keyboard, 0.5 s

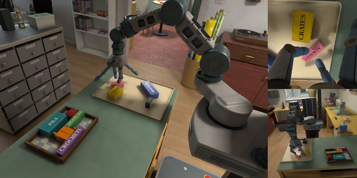R -54 536 845, 0 100 0, -38 0 92, 32, tips 0 -25 157, 124 0 138, 0 26 158, -124 0 138. Base. Camera 605, 5 58 81, 100 -8 0

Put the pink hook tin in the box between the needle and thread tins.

> f8 w1 e1 x10 thumb 0 5 0 middle 0 -7 0
